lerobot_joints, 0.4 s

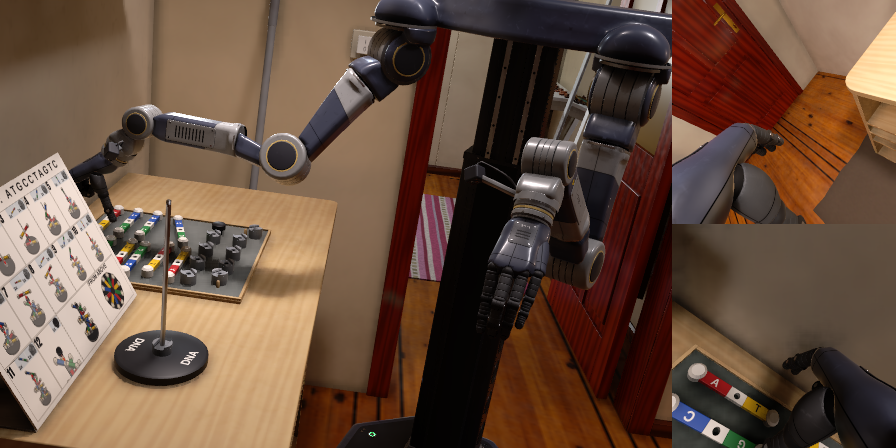R joints 49 47 36 51 -20 -55 -8, 344 -754 835, 0 0 -100, 35 -94 0, 96, tips 15 -12 123, 24 105 125, 6 106 125, -10 40 68, -22 38 63. L joints -9 18 -5 114 -7 -96 12, 472 125 951, 0 0 -100, -100 0 0, 96, tips 15 12 123, 21 -106 124, 4 -106 125, -13 -107 122, -28 -104 102. Torso joints 615. Base. Camera 1460 254 1417, -87 -35 -35, -41 90 12
{"right_j1.pos": 49.1, "right_j2.pos": 46.8, "right_j3.pos": 36.0, "right_j4.pos": 50.8, "right_j5.pos": -20.3, "right_j6.pos": -54.7, "right_j7.pos": -8.1, "right_grip.pos": 100, "right_thumb_x.pos": 14.8, "right_thumb_y.pos": -11.6, "right_thumb_z.pos": 123.1, "right_index_x.pos": 23.9, "right_index_y.pos": 104.7, "right_index_z.pos": 124.7, "right_middle_x.pos": 6.1, "right_middle_y.pos": 106.4, "right_middle_z.pos": 125.1, "right_ring_x.pos": -10.3, "right_ring_y.pos": 40.3, "right_ring_z.pos": 68.3, "right_little_x.pos": -21.6, "right_little_y.pos": 38.3, "right_little_z.pos": 62.6, "left_j1.pos": -9.3, "left_j2.pos": 18.2, "left_j3.pos": -5.3, "left_j4.pos": 113.6, "left_j5.pos": -7.3, "left_j6.pos": -95.7, "left_j7.pos": 11.8, "left_grip.pos": 100, "left_thumb_x.pos": 15.0, "left_thumb_y.pos": 12.0, "left_thumb_z.pos": 123.1, "left_index_x.pos": 21.1, "left_index_y.pos": -105.7, "left_index_z.pos": 124.2, "left_middle_x.pos": 4.0, "left_middle_y.pos": -106.2, "left_middle_z.pos": 125.3, "left_ring_x.pos": -12.6, "left_ring_y.pos": -106.9, "left_ring_z.pos": 121.5, "left_little_x.pos": -28.2, "left_little_y.pos": -104.4, "left_little_z.pos": 102.2, "t1.pos": 615.0, "forward.pos": 0.0, "left.pos": 0.0, "turn_left.pos": 0.0}

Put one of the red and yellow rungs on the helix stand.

{"right_j1.pos": 49.1, "right_j2.pos": 46.5, "right_j3.pos": 36.0, "right_j4.pos": 49.6, "right_j5.pos": -20.5, "right_j6.pos": -53.4, "right_j7.pos": -7.6, "right_grip.pos": 77, "right_thumb_x.pos": 14.8, "right_thumb_y.pos": 5.3, "right_thumb_z.pos": 124.6, "right_index_x.pos": 23.9, "right_index_y.pos": 91.9, "right_index_z.pos": 125.6, "right_middle_x.pos": 6.1, "right_middle_y.pos": 92.0, "right_middle_z.pos": 125.0, "right_ring_x.pos": -10.3, "right_ring_y.pos": 40.3, "right_ring_z.pos": 66.3, "right_little_x.pos": -20.7, "right_little_y.pos": 39.4, "right_little_z.pos": 59.8, "left_j1.pos": -9.3, "left_j2.pos": 18.2, "left_j3.pos": -5.3, "left_j4.pos": 113.6, "left_j5.pos": -7.3, "left_j6.pos": -95.7, "left_j7.pos": 11.8, "left_grip.pos": 100, "left_thumb_x.pos": 15.0, "left_thumb_y.pos": 12.0, "left_thumb_z.pos": 123.1, "left_index_x.pos": 21.1, "left_index_y.pos": -105.7, "left_index_z.pos": 124.2, "left_middle_x.pos": 4.0, "left_middle_y.pos": -106.2, "left_middle_z.pos": 125.3, "left_ring_x.pos": -12.6, "left_ring_y.pos": -106.9, "left_ring_z.pos": 121.5, "left_little_x.pos": -28.2, "left_little_y.pos": -104.4, "left_little_z.pos": 102.2, "t1.pos": 615.0, "forward.pos": 0.0, "left.pos": 0.0, "turn_left.pos": 0.0}
